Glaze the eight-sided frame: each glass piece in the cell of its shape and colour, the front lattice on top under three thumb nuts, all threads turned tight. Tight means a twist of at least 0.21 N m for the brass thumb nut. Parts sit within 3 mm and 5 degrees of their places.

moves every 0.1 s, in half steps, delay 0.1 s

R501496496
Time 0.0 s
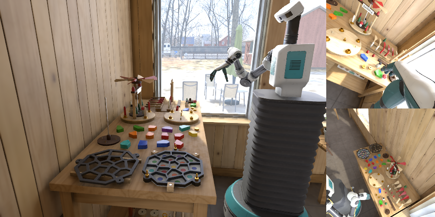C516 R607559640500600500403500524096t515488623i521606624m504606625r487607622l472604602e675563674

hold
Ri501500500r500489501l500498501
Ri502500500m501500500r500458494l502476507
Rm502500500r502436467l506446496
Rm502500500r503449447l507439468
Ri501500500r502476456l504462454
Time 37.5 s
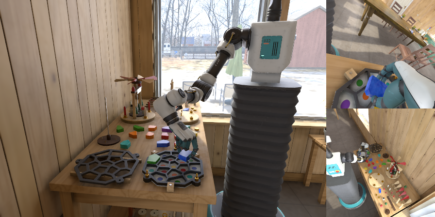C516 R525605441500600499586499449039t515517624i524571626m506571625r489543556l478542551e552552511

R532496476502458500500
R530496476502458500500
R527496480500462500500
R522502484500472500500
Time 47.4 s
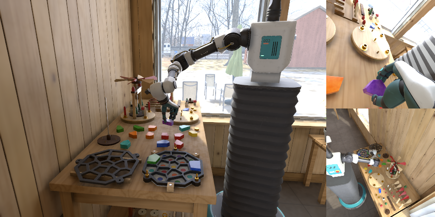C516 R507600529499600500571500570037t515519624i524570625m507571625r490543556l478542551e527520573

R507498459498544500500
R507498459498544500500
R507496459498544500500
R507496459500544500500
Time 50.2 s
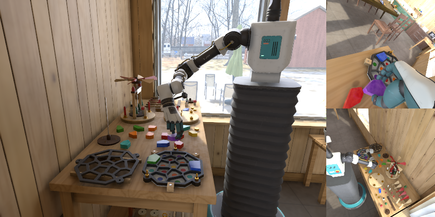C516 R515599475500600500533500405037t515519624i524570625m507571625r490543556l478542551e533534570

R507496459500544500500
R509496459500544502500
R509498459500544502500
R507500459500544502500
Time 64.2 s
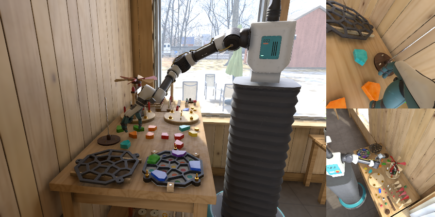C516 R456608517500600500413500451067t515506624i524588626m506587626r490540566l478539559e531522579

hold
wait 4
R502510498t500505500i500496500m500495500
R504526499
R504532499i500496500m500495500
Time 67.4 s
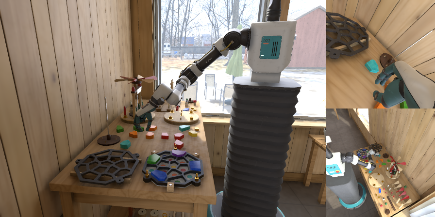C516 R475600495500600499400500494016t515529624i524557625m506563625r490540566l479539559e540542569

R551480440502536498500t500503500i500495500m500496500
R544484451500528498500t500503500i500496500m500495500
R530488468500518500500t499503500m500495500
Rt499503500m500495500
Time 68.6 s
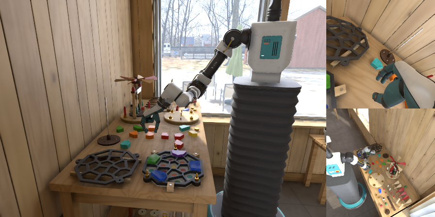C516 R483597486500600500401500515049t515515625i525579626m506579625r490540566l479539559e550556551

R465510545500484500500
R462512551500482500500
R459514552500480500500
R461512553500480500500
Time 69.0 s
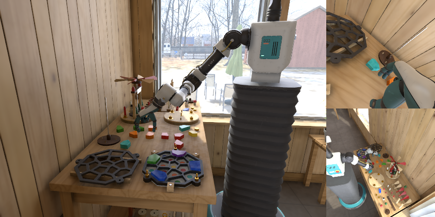C516 R477600494500600500400500505061t515508625i524584626m506585625r490540566l479539559e545550561

R461512553500480500500
R459512552500482500500
R459514552500482500500
R459514552500480500500
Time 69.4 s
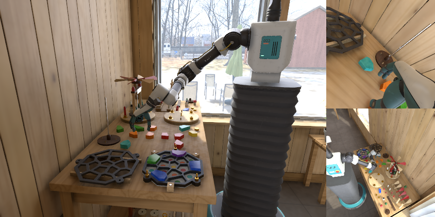C516 R468603505501600500400501491061t515508625i524584626m506585625r490540566l479539559e536535574

R459512552500480500500
R459512552500480502500
R462510549500482502500
R470510542500484500500
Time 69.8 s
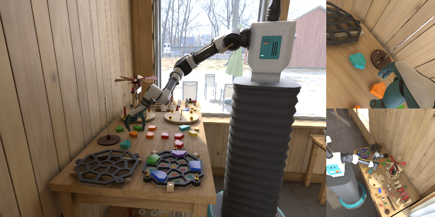C516 R460606515500600500402500478061t515508625i524584626m506585625r490540566l479539559e532526578

R479506530502490500500
R485502519502492500500
R494500509
hold
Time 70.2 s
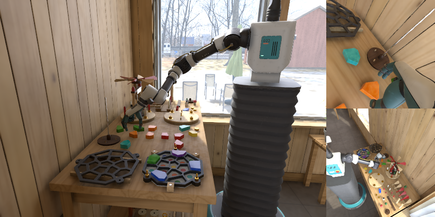C516 R456608519500600500404500472061t515508625i524584626m506585625r490540566l479539559e531524579

R502496500
hold
hold
R502512498t500504500i500496500m500495500
R503528497
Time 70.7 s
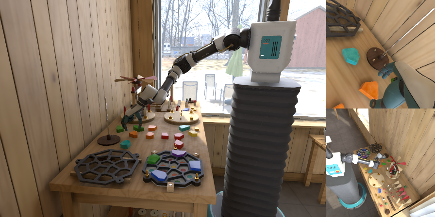C516 R456608520500600501404500472060t515509625i524584626m506584625r490540566l479539559e532525578

R505534497t500504500m500495500
R503524497500500502500t500504500i500495500m500495500
R502514498i500495500m500495500
Rt500504500i500494500m500495500
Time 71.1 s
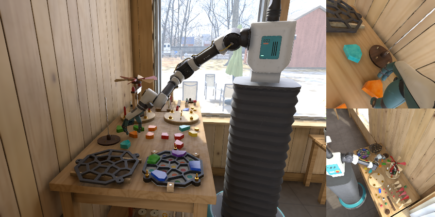C516 R456614519500600500404500472048t515514625i524578626m506577625r490540566l479539559e536533576

R502498500500500500500t500504500i500493500m500495500
Rt500504500i500493500m500495500
Rt500505500i500493500m500495500
Rt500500499m500499500
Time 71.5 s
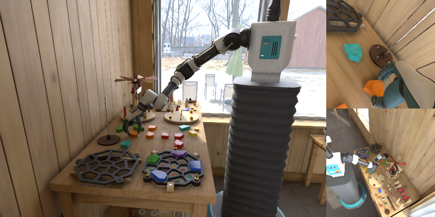C516 R456614519500600500404500472040t515517625i524571626m506572626r490540566l479539559e536533576

Rt500506499i500496499m500498499r500500499
Rt501512498i499495498m500496498r500500497l500500498
hold
R502488498t501512499i499494499m500495499r500500497l501500497
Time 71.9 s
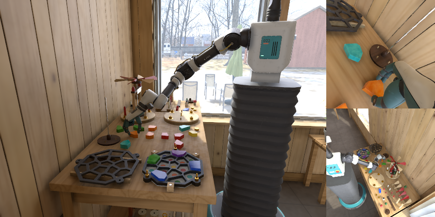C516 R456614519500600500404500472038t515518624i524569626m506571625r490540564l479539558e536533576

R503474497r500500497
R511458488500506500500t501511498r500500497l501501497
R524446475500516500500r500500497
R538446457500526500500
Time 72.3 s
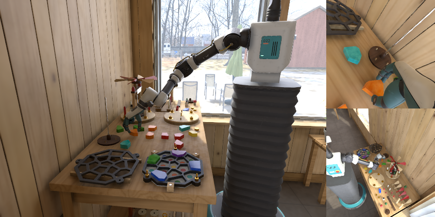C516 R457610518500600500403500474037t515518625i524570626m506571625r490540561l479540555e534529577

R550456444500534500500t501513498i499493498m500494498r500501497l500500498
R556470435500538500500t501515498i499492498m500493498l500500498
R559482431500540500500
R557486429500542500500t501516497r499501498l500501498
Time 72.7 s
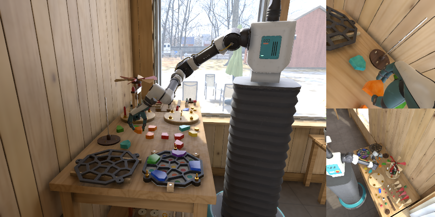C516 R467603506499600500400499500037t515518625i524569626m506571625r490541558l479540552e536536573

R557488431500542498500l500501499
R559488431502542498500r500501499
R558490433502540500500
R558490433502540500500r500502499l500501499
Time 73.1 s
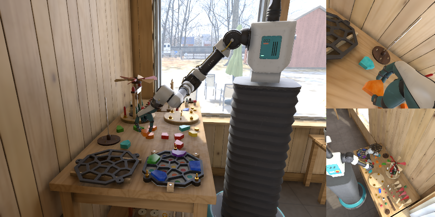C516 R478601494500600500404500527037t515519624i524569626m506571625r490542557l479541551e547554555

R558490433500540500500
R559488431500540500500
R559488431500542500500
R556488433500540500500
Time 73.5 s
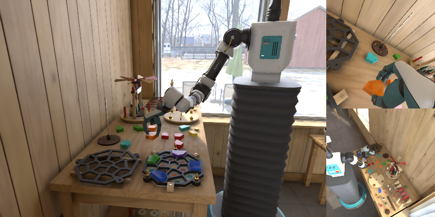C516 R488599481500600500414500551037t515519624i524569626m506571625r490543556l478542551e558561533

R556488435500540500500
R550490444500534500500
R541490454500528500500
R527492471500518500500
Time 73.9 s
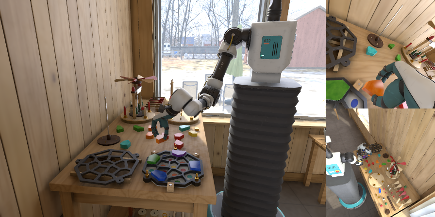C516 R498598470500600500428500569037t515519624i524569626m506571625r490543556l478542551e564561516

R515494487500510500500
hold
hold
R502496500
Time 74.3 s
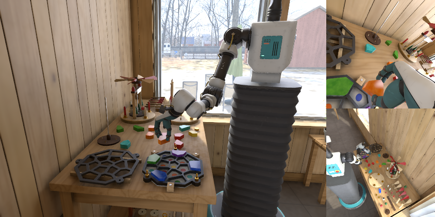C516 R499598468500600500431500573037t515519624i524569626m506571625r490543556l478542551e565560513

hold
B506502500
B516504500
B528507500
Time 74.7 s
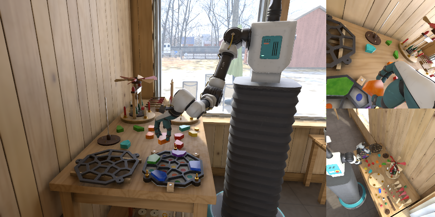C516 R499597466500600500431500573037t515519624i524569626m506571625r490543556l478542551e565560510

B536509501
B540510501
B539510500
B534509500
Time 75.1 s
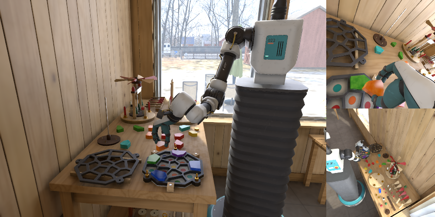C516 R497598450500600500431500572037t515519624i524569626m506571625r490543556l478542551e563560498

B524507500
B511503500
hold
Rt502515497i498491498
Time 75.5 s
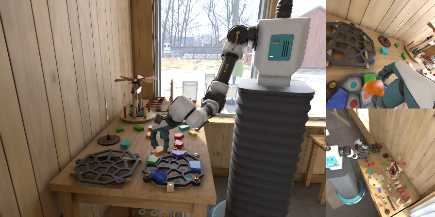C516 R496598442500600500431500572037t515519624i524569626m506571625r490543556l478542551e562560489

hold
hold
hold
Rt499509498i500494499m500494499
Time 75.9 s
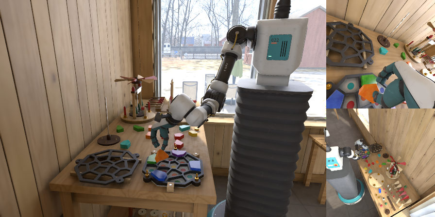C516 R496597443500600500431500573019t517530622i523562624m506566624r490543556l478542551e562560488

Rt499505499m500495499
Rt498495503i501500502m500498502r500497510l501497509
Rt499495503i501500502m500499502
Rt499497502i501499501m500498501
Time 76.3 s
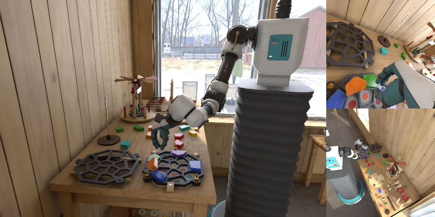C516 R496598442500600500431500572013t516532623i523559625m506561624r490541561l479540555e562560488

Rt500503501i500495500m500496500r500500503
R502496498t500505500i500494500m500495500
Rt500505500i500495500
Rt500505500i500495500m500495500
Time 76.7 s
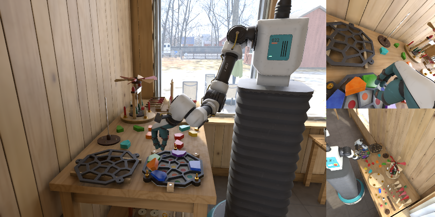C516 R496598442500600500431500572007t515534624i524555626m506557625r490540566l479539559e562560488

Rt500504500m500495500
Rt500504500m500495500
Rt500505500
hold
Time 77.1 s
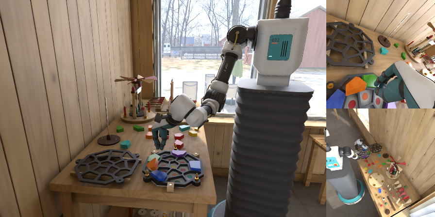C516 R496598442500600500431500572000t515539624i524551626m506552625r490540566l479539559e562560488

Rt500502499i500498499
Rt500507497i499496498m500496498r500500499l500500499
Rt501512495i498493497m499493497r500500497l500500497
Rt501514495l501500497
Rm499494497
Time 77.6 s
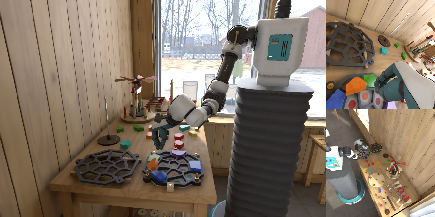C516 R496598442500600500431500572000t515542623i524549625m506549625r490540564l479539558e562560488

R500498500498496500500t501504498i500502500m500502499
R496502499497490497500t500482502i503519502m501516501r500500501l500500501
R490506498493482494500t500466502i501533502m501535502r500500502l500500502
R485508495490476490500t500463501i502533500m500536501
